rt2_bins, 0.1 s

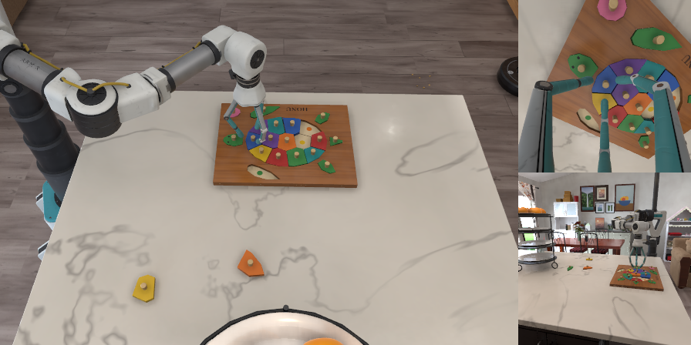R 642 -412 50, 3 0 -100, 96 -26 3, 48, tips 0 -30 199, 26 15 200, -26 15 199. Base. Camera 390 -1236 1013, 19 57 -80, 95 -32 0

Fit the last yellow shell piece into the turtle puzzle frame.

0 119 119 133 128 128 126 182 128 128 128 128 128 128 128 128 128 128 128 128
